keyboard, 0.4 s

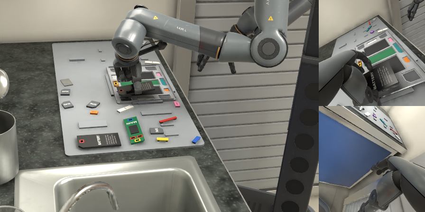R 244 779 1733, 0 100 0, -99 0 16, 96, tips 17 -13 122, 29 106 123, 6 107 125, -18 107 121. L -38 691 1372, 18 98 0, 33 -6 -94, 30, tips 16 -14 109, 27 -78 110, 6 -44 64, -13 -41 58. Camera 1546, 2 48 88, 100 -5 0

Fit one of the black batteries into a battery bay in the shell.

L> d23 f13 w35 l2 x15 middle 0 -1 0 ring 0 -1 -1
